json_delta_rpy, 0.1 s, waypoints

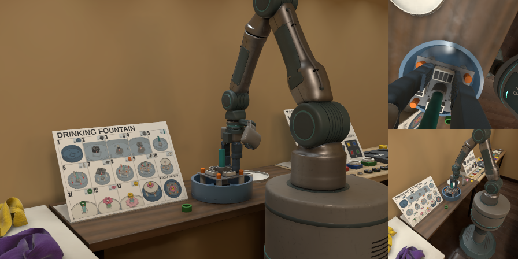R 421 -81 99, 0 0 -100, -99 17 0, 41. Base. Camera -619 1073 470, 73 -67 -14, -68 -74 -1

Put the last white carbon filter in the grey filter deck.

{"arm": {"position": {"x": -0.4, "y": 0.0, "z": -1.0}, "rotation": {"roll": 0.2, "pitch": 0.6, "yaw": -0.5}, "grip": 0.52}, "base": {"forward": 0.3, "left": -0.7, "turn_left": 0.0}}
